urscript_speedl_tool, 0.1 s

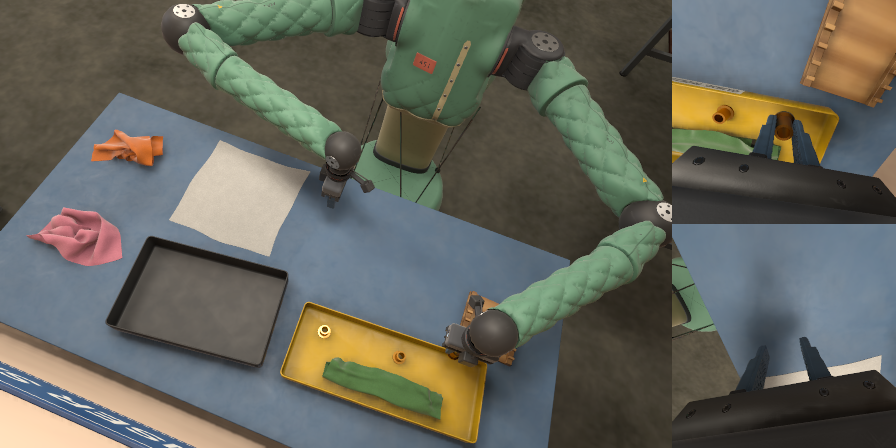R 90 996 584, 0 100 0, -34 0 -94, 44. L 381 996 176, 1 100 1, 94 0 -33, 22. Base. Camera 1089, 8 89 45, 100 -9 0

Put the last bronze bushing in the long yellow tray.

speedl(in_tool([-0.006, 0.007, 0.006, 0.00, 0.00, 0.00]), a=5) # right
rq_move(154) # right
speedl(in_tool([-0.121, -0.094, 0.080, 0.00, 0.00, 0.00]), a=5) # left
rq_move(216) # left
set_base([0.000, 0.000, 0.00])
